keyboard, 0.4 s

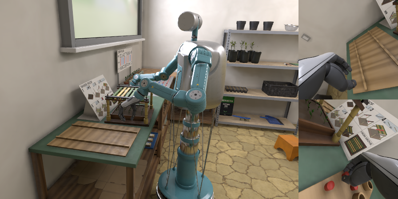R -190 626 1862, 0 100 0, -93 0 -38, 10, tips 15 37 124, 22 63 126, 3 61 126. L -107 474 1076, 0 100 0, 98 0 17, 28, tips 15 -25 124, 21 -68 125, 4 -68 125. Base. Camera 1456, 1 32 95, 100 -3 0

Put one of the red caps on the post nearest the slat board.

R> r13 x10 thumb 0 1 0
